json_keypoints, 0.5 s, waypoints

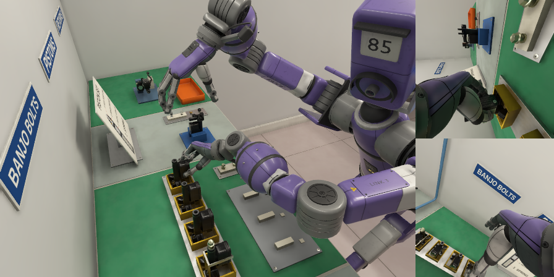R 586 -121 1182, 0 0 -100, 100 0 0, 96, tips 15 -12 123, 21 106 124, 4 106 125, -13 107 122. L 597 -237 874, 81 0 -59, 0 100 0, 27, tips 16 -25 124, 24 -65 125, 6 -69 125, -10 -42 56. Base. Camera 737 423 1491, -26 -76 -59, -93 36 -4
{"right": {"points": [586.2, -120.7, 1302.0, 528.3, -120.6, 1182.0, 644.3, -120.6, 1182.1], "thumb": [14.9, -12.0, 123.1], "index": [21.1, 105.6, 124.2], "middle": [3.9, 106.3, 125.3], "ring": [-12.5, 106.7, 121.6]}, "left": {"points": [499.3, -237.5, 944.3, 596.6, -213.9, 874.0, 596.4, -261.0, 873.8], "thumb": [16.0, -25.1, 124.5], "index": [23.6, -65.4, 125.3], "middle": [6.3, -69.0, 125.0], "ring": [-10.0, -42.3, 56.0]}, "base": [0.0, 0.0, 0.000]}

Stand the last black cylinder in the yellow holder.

{"right": {"points": [586.1, -120.6, 1302.0, 528.2, -120.6, 1181.9, 644.2, -120.6, 1182.0]}, "left": {"points": [498.6, -237.1, 939.9, 595.9, -220.5, 869.6, 595.8, -253.7, 869.5], "thumb": [15.7, -29.1, 123.5], "index": [23.5, -63.4, 124.3], "middle": [6.2, -67.0, 123.9], "ring": [-10.0, -43.3, 56.0]}, "base": [0.0, -0.1, 0.000]}
